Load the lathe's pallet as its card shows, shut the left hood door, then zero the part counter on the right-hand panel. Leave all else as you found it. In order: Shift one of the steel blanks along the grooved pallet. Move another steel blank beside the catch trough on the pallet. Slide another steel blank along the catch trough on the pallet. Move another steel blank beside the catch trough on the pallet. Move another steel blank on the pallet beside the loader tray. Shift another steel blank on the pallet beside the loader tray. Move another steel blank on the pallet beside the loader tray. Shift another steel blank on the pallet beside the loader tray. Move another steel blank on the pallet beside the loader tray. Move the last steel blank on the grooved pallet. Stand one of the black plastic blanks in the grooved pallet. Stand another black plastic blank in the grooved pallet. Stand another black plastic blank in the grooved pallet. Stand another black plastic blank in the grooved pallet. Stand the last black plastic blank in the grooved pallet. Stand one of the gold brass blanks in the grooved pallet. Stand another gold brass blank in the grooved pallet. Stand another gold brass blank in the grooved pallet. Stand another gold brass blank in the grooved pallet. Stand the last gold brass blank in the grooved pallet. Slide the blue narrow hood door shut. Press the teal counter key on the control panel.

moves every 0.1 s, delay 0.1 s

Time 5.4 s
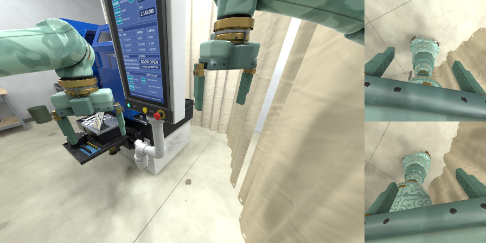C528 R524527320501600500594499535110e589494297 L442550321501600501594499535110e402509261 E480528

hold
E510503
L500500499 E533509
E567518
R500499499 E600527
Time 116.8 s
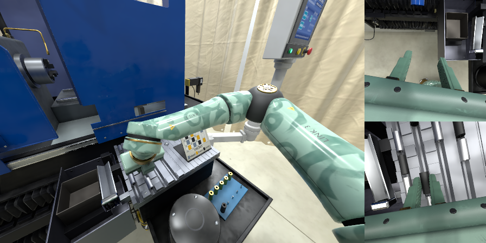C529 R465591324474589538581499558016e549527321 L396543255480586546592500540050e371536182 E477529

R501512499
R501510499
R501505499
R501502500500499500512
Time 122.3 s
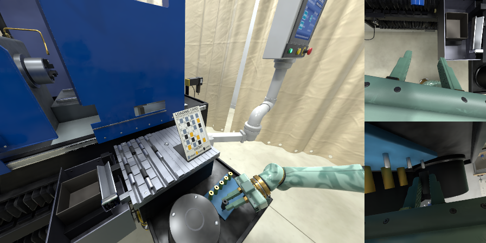C529 R540620312416550478526502403017e628550282 L396543255480586546592500540050e371536182 E477529

R493447503515486495500
R489449502518483493500
R484455499520481492500
R480461497521480492500
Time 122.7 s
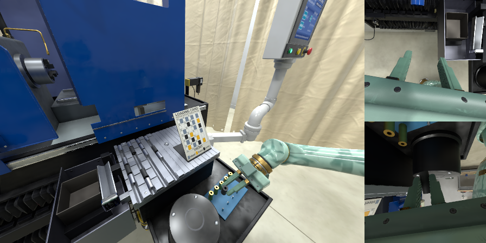C529 R535600313427563475548522415017e628546280 L396543255480586546592500540050e371536182 E477529

R477464497522480492500
R475471497522480492500e484499529
R473478498522480492500
R470485499523480492500
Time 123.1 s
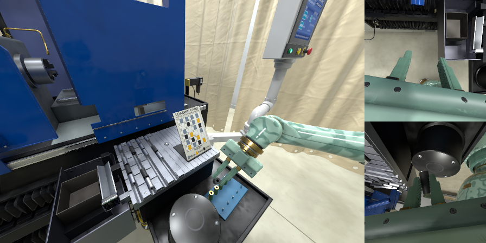C529 R525587312443579478573538443016e622546292 L396543254480587546592500540050e371536182 E477529

R468492499522480492500
R467495500522480492500
R467496500522481492500
R466495501523480492500
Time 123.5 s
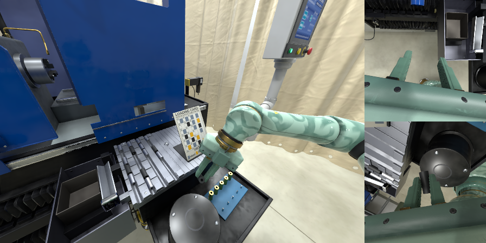C529 R511584312457590491589540481016e606543307 L396543254480586546592500540050e371536182 E477529

R465494501523480492500
R466495501522481492500
R466495502523481492500e451475519
R467498505523480492500
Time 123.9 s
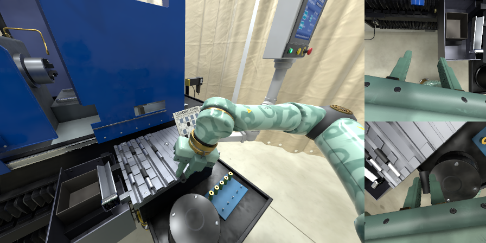C529 R496582313468594511594529520017e585535318 L396543254480587546592500540050e371536182 E477529

R468502508522480492500
R471509513521481492500
R475513516520482493500
R482512514515487495500
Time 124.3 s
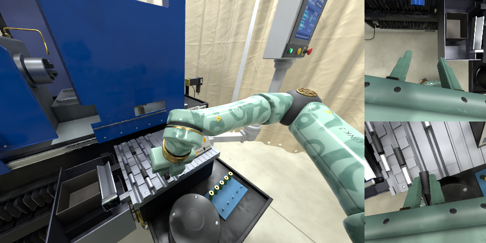C529 R484586318473591532585507552017e568528321 L396543254480587546592500540050e371536182 E477529

R489508509510492497500
R496504504505496499500
hold
hold
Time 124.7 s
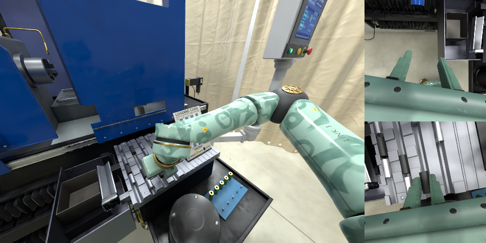C529 R481588320473588538581500559017e564528321 L396543254480586546592500540050e371536182 E477529

hold
hold
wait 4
R501508499500500499500
R501515499
